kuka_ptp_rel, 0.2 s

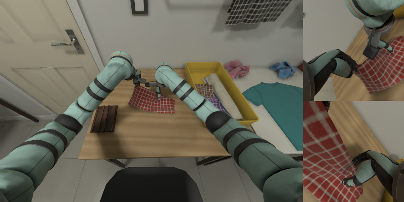R joints 58 14 -34 77 65 -114 80, 557 -42 42, -31 -2 -95, 95 5 -31, 52, tips 12 7 104, 18 71 106, 3 72 105. L joints 55 24 -29 103 68 -120 77, 545 72 142, -3 1 -100, -97 23 4, 0, tips 12 -40 101, 18 -47 105, 4 -46 103. Torso joints 235. Base. Head 0 46. Camera 144 0 550, 59 0 -81, 0 -100 0

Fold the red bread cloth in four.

R: PTP_REL {A1 -0.91, A2 0.39, A3 0.05, A4 1.74, A5 0.49, A6 -0.26, A7 -0.26}
R: GRIP(48.0)
R: SET_thumb({thumb_x 0.0, thumb_y 0.7, thumb_z 0.0})
